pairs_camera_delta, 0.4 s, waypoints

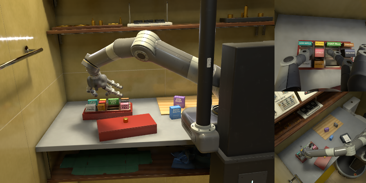R -219 13 1503, 6 58 81, 100 -7 -3, 45, tips 0 -36 176, 30 122 159, 0 33 178, -30 124 157. Camera 606, -4 -95 -31

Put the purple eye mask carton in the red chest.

position x=-1 y=-12 z=-3 rotation rx=-0.4 ry=-0.1 rz=+0.4 grip=+1 thumb thumb_x=+0 thumb_y=+0 thumb_z=+0 index index_x=+0 index_y=+2 index_z=-3 middle middle_x=+0 middle_y=+0 middle_z=+0 ring ring_x=+0 ring_y=+0 ring_z=+0
